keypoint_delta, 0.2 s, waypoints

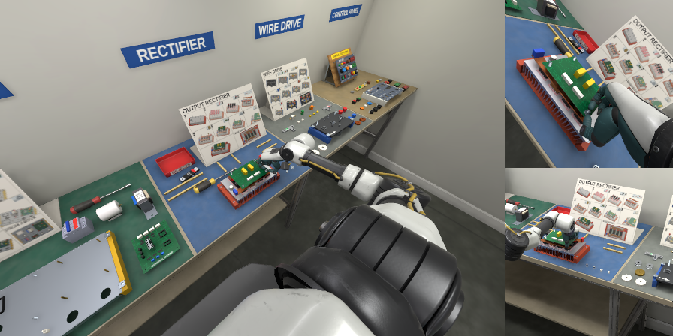R 64 618 535, -7 100 3, -88 -7 47, 7, tips 18 31 105, 18 61 108, 7 45 63, -10 42 56, -22 42 51. Base. Head -39 48. Camera 698, 0 75 67, 100 0 0

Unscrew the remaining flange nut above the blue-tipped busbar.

R498499497498500500507500512t500500500i500501500m500499506r500498506l500498505 B500500500
